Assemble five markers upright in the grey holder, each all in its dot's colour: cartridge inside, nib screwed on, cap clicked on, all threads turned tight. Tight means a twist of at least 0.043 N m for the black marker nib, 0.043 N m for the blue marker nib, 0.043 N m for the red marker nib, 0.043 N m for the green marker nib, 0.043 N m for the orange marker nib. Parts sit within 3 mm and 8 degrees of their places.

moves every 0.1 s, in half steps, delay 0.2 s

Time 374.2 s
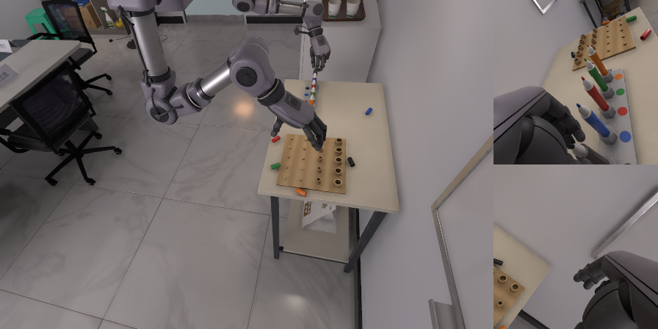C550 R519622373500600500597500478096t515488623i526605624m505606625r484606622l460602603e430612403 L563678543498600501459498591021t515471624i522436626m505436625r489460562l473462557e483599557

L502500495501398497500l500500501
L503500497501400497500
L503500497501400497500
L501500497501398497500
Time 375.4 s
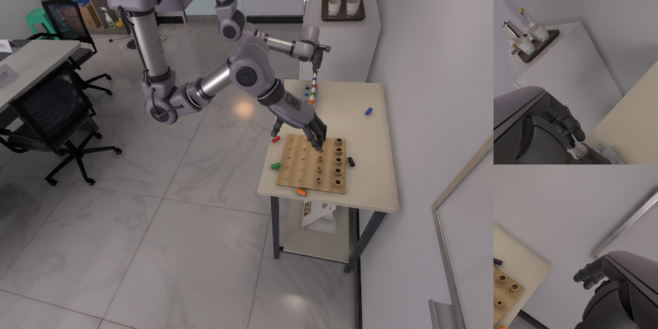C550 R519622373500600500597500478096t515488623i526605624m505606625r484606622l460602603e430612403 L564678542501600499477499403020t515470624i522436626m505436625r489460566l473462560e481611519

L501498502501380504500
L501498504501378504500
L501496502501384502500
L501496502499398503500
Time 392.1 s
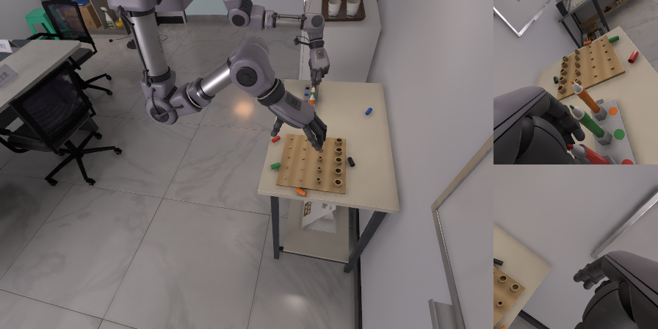C550 R519622373500600500597500478096t515488623i526605624m505606625r484606622l460602603e430612403 L557679516499600501466499594019t515470624i522435626m505438624r489460564l473463558e472608541

L499498496499414496500
L501498497501450497500
Lm500501500
L503500501502496499500
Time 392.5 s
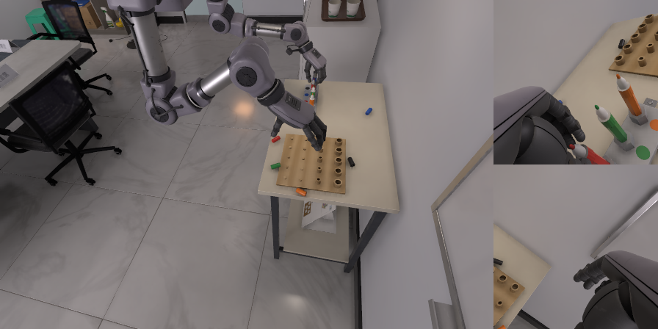C550 R519622373500600500597500478096t515488623i526605624m505606625r484606622l460602603e430612403 L557678515499600499414500551020t515470625i522436626m505436626r489460566l473462559e459610533

hold
hold
hold
hold
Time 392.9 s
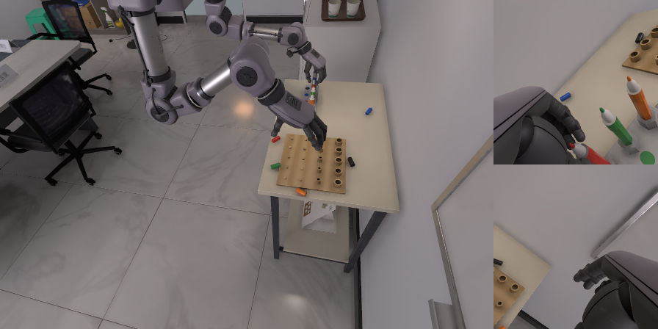C550 R519622373500600500597500478096t515488623i526605624m505606625r484606622l460602603e430612403 L557678515500600500412500548019t515470625i522436626m505436626r489460566l473462559e459610533

hold
hold
hold
L500500500500502500500t500496500i500504500m500504500
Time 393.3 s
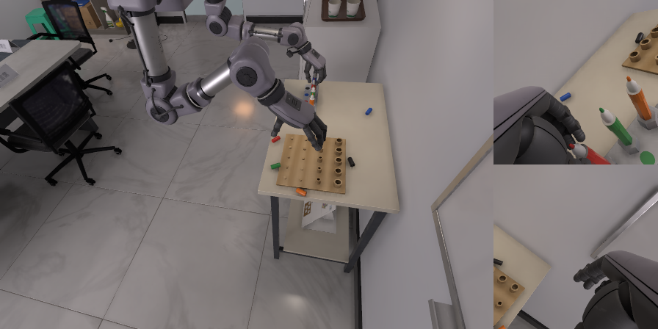C550 R519622373500600500597500478096t515488623i526605624m505606625r484606622l460602603e430612403 L557678515500600500412500548019t515470625i522436626m505436626r489460566l473462559e459611533

L500500500500504500500t500494500i499506500m500506500
L500500500500506500500m500506500
L500500500500506500500t500495500i499506500m500506500
L500500500500506500500i499506500m500502500
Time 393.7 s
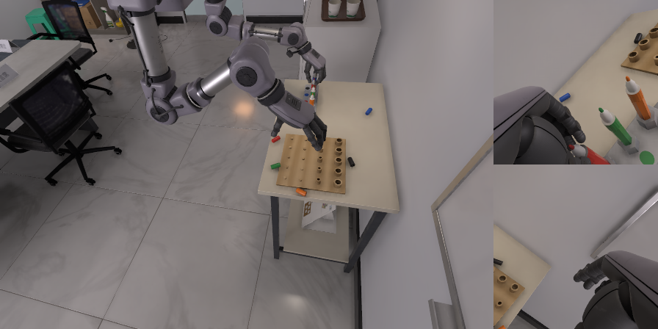C550 R519622373500600500597500478096t515488623i526605624m505606625r484606622l460602603e430612403 L557678515500600500413500550011t515466625i522440626m505441626r489460566l473462559e459610533

L501500502500512500500t500498500i500503500m500502499
L499500503500532500500t501491497i500504498m500505497
L499500503500556500500t501484494i500506497m500508496r500500497l500500498
L501502502498586501500
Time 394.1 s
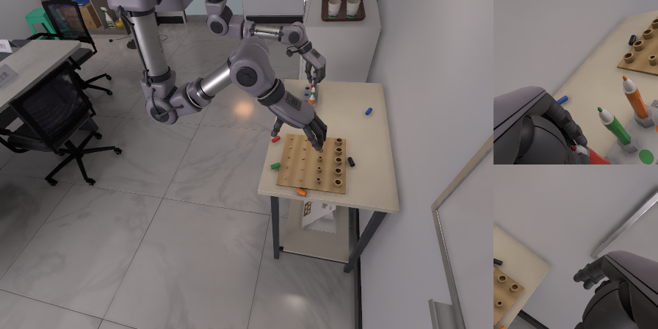C550 R519622373500600500597500478096t515488623i526605624m505606625r484606622l460602603e430612403 L557678515500600500418500557008t515466625i521443626m505442626r489460566l473462559e461610536

L501500502499608503500i499508497r500500497l500500497
L498500501499620503500t499485495i499510496m500508496r500500497
L498500501498620501500t499484494i499513495l500500498
L500500500498620501500t500484494i499514495r500500497l500500498
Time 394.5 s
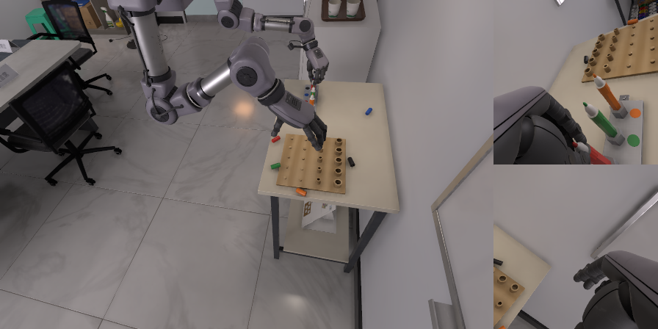C550 R520622373500600500597500478096t515488623i526605624m505606625r484606622l460602603e430612403 L557679516500600501469499595005t516463624i522440626m505445625r489460563l473462557e478607541

L502500499500618500500m500503499r500499497l500500498
L502498499501606502500i499515495l500499498
L500498500503584501500
L500498500503550501500i499515494m500499500r500499498l500499498
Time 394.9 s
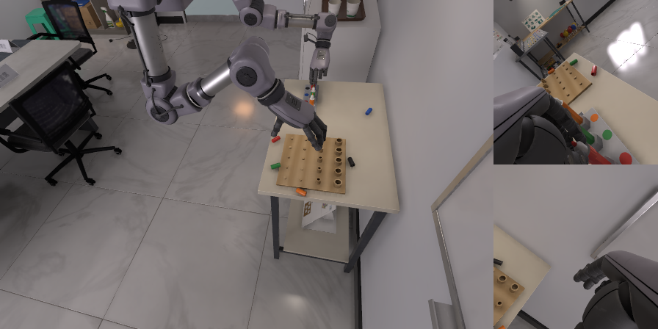C550 R520622373500600500597500478096t515488623i526605624m505606625r484606622l460602603e430612403 L558679516501600499550500587001t516462624i522440626m505451622r489460559l473462554e500604529

L500498500503520501500
hold
Li499516494m500498501r500499499l500499499
L500500500
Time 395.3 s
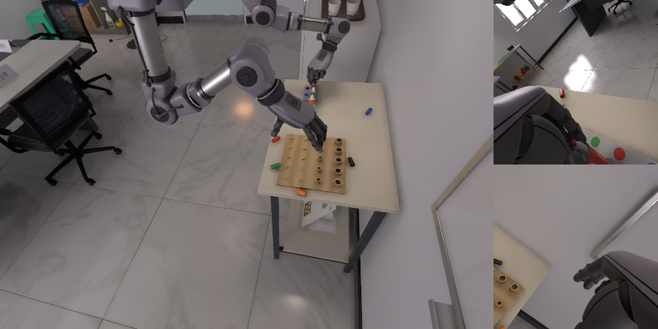C550 R519622373500600500597500478096t515488623i526605624m505606625r484606622l460602603e430612403 L557678516500600499574501567000t516461624i522440626m505452622r488458557l473461552e505602524

hold
Lt500493498i499508498m500499501
L500498500500498500500t500501500i500501500m500500499r500501500l500501500
L500498500500496500500i500499500m500499500
L498498501500496500500t500501500
L498498501500494500500i500500499m500498501
